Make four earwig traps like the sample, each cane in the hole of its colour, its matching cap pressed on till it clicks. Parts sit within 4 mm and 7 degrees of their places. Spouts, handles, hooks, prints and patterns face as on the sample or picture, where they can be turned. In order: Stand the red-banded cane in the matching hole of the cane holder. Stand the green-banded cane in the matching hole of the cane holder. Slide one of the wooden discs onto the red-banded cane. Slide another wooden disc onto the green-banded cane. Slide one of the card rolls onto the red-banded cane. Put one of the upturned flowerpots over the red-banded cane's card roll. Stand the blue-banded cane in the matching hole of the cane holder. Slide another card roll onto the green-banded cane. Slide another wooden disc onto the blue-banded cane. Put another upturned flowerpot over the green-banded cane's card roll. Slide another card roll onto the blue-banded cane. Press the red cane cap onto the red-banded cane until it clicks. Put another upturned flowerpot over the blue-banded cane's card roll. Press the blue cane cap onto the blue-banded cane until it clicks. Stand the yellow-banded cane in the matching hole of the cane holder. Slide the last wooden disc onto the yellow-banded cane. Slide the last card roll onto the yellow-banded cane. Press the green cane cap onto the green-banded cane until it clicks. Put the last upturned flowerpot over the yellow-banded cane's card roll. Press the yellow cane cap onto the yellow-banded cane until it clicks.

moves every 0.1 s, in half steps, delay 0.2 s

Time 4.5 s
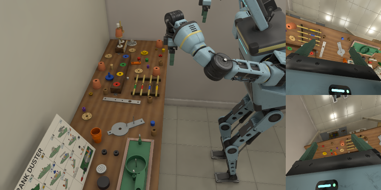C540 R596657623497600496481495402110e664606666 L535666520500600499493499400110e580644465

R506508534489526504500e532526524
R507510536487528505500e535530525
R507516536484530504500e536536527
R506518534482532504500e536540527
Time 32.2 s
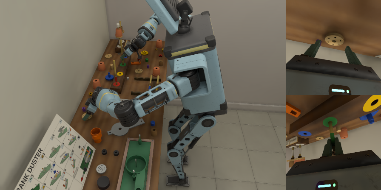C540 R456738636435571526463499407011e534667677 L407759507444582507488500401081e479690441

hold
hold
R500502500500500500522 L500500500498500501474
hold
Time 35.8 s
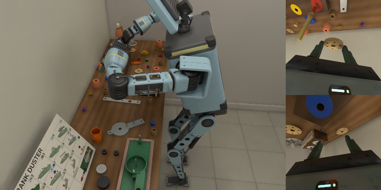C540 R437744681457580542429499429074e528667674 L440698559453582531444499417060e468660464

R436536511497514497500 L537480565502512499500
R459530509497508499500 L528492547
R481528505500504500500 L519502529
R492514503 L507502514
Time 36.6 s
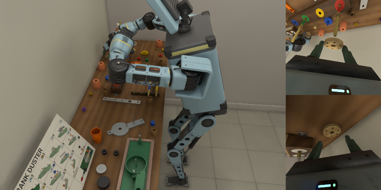C540 R422753685464582545422499438074e511674662 L449694576456582536437500422060e468657478

L502510499
L502520499
L500530500498500501500
L500536500
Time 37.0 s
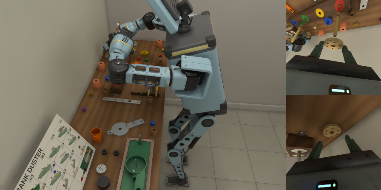C540 R422753685464582545422499438074e511674662 L450695575456582536437500422060e468658478

L500536500
L500534500
L500542500
R500502500 L500556500e499526496
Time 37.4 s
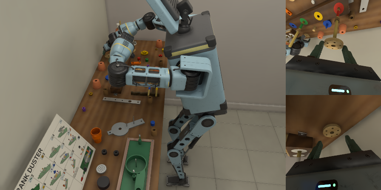C540 R422753685464582545422499438074e511674662 L449703575456582535437499422060e468662478

R498508501 L499566498e499530496
R498516501499500498500 L500570500e499536498
R500528500 L502566499e502536499
R500534500 L500556500
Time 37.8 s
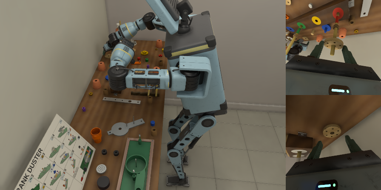C540 R422754685464582545422500438074e510676661 L449715575456582535437499422060e468669478

R500528500 L500540500
R500522500 L500528500
L500512500
hold
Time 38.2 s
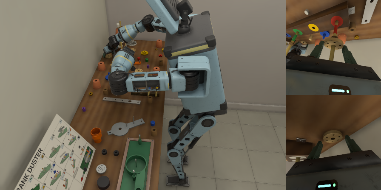C540 R422761685465582544422500438074e509679659 L449726575455582535437499422060e468675478

hold
R500502500500500500481 L500500500500500500521
hold
R500500500
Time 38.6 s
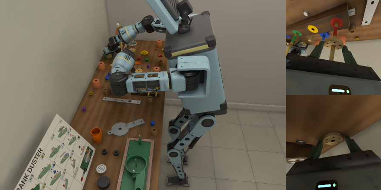C540 R422761685465582544422500438073e509679659 L449726575455582535437499422070e468675478

hold
hold
R500500500500500500496
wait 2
R500490500e499488503 L508496493
R502476499 L519490487500502500500
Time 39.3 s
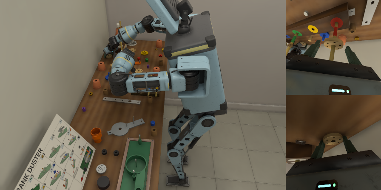C540 R421761685465582544422500438059e509679659 L449726575455582535437499422081e468675478

R504454499500498500500 L528488479499508498500
R511438496500496500500 L538490475496514495500
R523422492500490500500 L548494469495520493500e500486466
R533414486500484500500 L556498467493526494470e501486461
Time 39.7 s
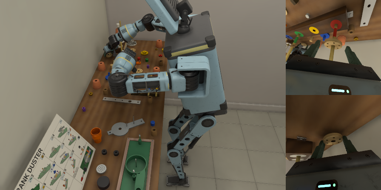C540 R422754684464582544422500437059e512674663 L454725572458583537434499425081e468674474

R543410478500482500500 L563504464491532493500e502490459
R549412471500480500500 L569512462491534493500e503494461
R549414465500480500500 L569516462491534493500
R547416461499480498500e562466528 L569518462489534493500
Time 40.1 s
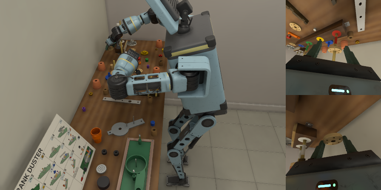C540 R431733680458582539431500427059e525663673 L468725563471587540418499443051e468671465

R543414454499480498500 L567520462489534493500
R538416448500480500500 L566526461489536493500
R534422441500482500500 L567532462487536494500
R531424433499482498500 L565530463488534496500
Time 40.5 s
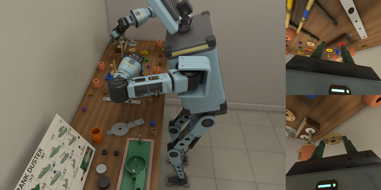C540 R439717672453582533441500419059e538658678 L481729556484591539407500462051e469672459

R529428428499480498500 L563534464489534498500
R528436421500480500500e508474499 L560538465489534498500
R531448416500482500500 L556538467489532498500
R533460415500482500500 L551540471489530500500
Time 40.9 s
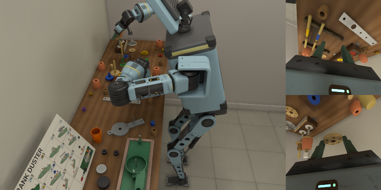C540 R446701657449582527453500411059e542654679 L495736548496594533401500487051e470674457

R534478424497484499500 L542540476491526499500e497510510
R531490440497490499500 L532534482494520500500
R525498459499494498500 L523528487496512500500
R516498475 L514520491498506501500
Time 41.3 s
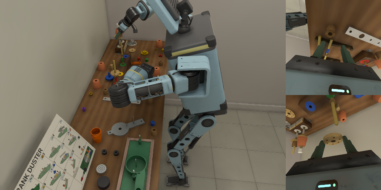C540 R453694640446582520464499407059e542651678 L504744542503596527400500508051e470676459

R508502488 L507512495498502501500
hold
hold
hold
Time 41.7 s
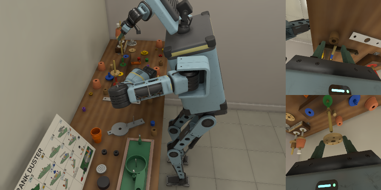C540 R456694635446582519466499406059e541651678 L507748540503597525401500513051e470678459

R499510503
R499520503
R500530504
R501534502
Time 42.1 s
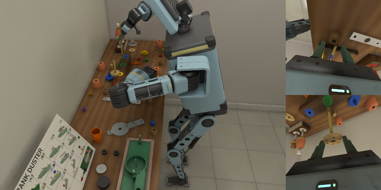C540 R456695636446582519466499406059e541652678 L507748540503597525401500513051e470678459

R500534500e501506502
R500534500e501504502
R499542498e499510503
R499558498e491516499 L499502498
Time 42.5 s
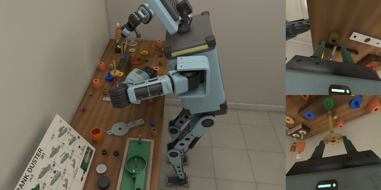C540 R456702636446582519466499406059e541653679 L507748540503597525401500513051e470678459

R499566498 L497508499
R499570498 L497520499
R499566498 L499532498
R500556500 L499538498
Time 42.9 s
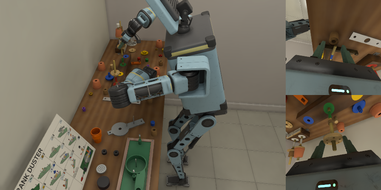C540 R456715636446582519466499406059e539658678 L507749540503597525401500513051e470680459

R502540499 L500532500
R502526499 L500522500
R500512500 L502512499
R500504500
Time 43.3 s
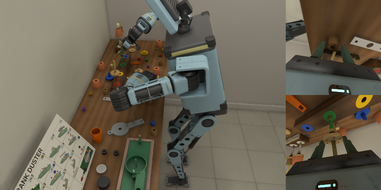C540 R456726635446582519466499406059e538661678 L507756540503597525401500513051e471684459

hold
R500500500500500500522 L500500500500500500479
R500500500
hold
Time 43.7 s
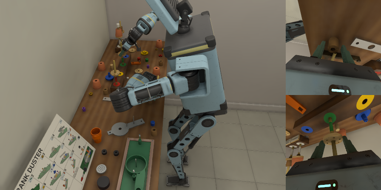C540 R456727635446582519466499406063e538661678 L507757540503597525401500513050e471685459

hold
hold
hold
hold
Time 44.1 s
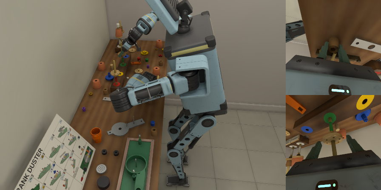C540 R456727635446582519466499406081e538661678 L507757540503597525401500513031e471685459

hold
R504488499 L500488500
R506474498500498500500 L498474501500498500500
R501462497500492500500e511482502 L496456501500494500500
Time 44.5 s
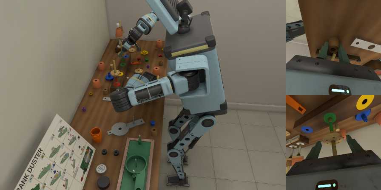C540 R456726635446582519466499406081e538661678 L507756540503597525401500513031e471684459

R493456498500486500500 L493444505500488500500
R478454499499478498500 L484438508500480500500e492458503
R465456502499472496493 L477436513500474500500
R451460505499466496500 L468432518500468500500
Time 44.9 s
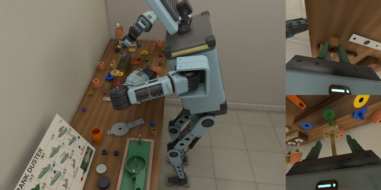C540 R456718635445582515473499404081e541658679 L506747541501597525400500506031e470677459

R441468507499462498500 L461428521499464498500
R434478507499462498500 L455428523500464500500
R432488506501462497500 L452430526500464500500
R433502508501460497500 L449434529500464500500
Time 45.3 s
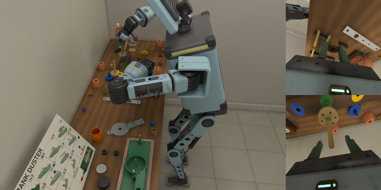C540 R443710636445584498502499400074e538655678 L497730545495597525402500479031e469669461

R433514508500460496500e451498478 L447436530500464500500e498454524
R436524506501462497500e448502474 L446438533500464500500
R442534504501462497500 L442440534500462500500
R450548503503460497500 L440444535500462500500
